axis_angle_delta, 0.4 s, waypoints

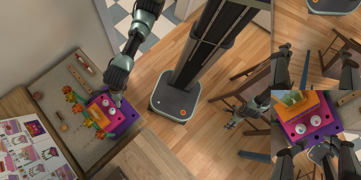R 372 -313 920, 14 -17 -98, -76 -65 1, 39, tips 0 -29 145, 12 27 147, -12 27 146. L 144 334 624, -3 12 -99, -100 1 4, 126, tips 0 75 145, 12 -74 147, -12 -74 147. Base. Camera 471 -112 1592, -25 -18 -95, -41 91 -7

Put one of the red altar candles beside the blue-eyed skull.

right position: -5.7 -4.5 -0.2; rotation: 0.06 0.13 0.99 25.9; gripper: 3.9; thumb: 0.0 0.0 0.0; index: 0.0 -0.1 0.0; middle: 0.0 0.0 0.0
left position: 0.0 0.0 0.0
base: 0.0 0.0 0.0
